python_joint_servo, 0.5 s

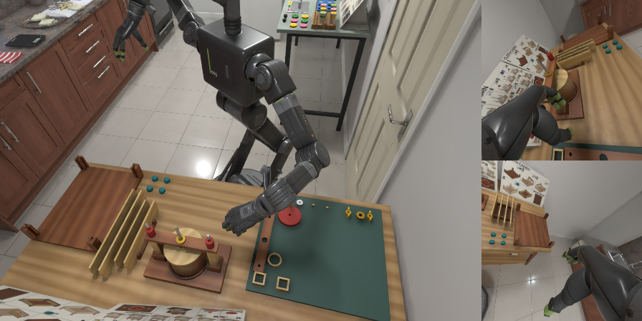R joints 40 115 -3 138 107 -72 44, 271 -317 437, 0 0 -100, 100 0 0, 96, tips 15 -12 123, 21 106 124, 4 106 125, -13 107 122, -28 104 102. L joints 10 52 21 90 79 -92 -36, 396 477 194, -6 -12 -99, -84 54 -2, 46, tips 15 -16 124, 24 -77 125, 6 -77 125, -10 -41 66, -22 -40 59. Torso joints 372. Base. Camera 696 861 1042, -42 -52 -74, -74 67 -4
right.servo_j([0.704, 2.000, -0.057, 2.415, 1.870, -1.257, 0.773])
right.gripper.move(0.096)
right.move_thumb(0.015, -0.012, 0.123)
right.move_index(0.021, 0.106, 0.124)
right.move_middle(0.004, 0.106, 0.125)
right.move_ring(-0.013, 0.107, 0.122)
right.move_little(-0.028, 0.104, 0.102)
left.servo_j([0.174, 0.905, 0.370, 1.572, 1.372, -1.607, -0.637])
left.gripper.move(0.046)
left.move_thumb(0.015, -0.016, 0.124)
left.move_index(0.024, -0.077, 0.125)
left.move_middle(0.006, -0.077, 0.125)
left.move_ring(-0.010, -0.041, 0.066)
left.move_little(-0.022, -0.040, 0.059)
torso.move(0.372)
base.move(0.000, 0.000, 0.000)

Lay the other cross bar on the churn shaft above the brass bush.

right.servo_j([0.703, 2.000, -0.056, 2.415, 1.870, -1.257, 0.773])
left.servo_j([0.034, 0.883, 0.367, 1.309, 1.462, -1.660, -1.243])
left.gripper.move(0.047)
left.move_ring(-0.010, -0.041, 0.065)
left.move_little(-0.021, -0.040, 0.059)
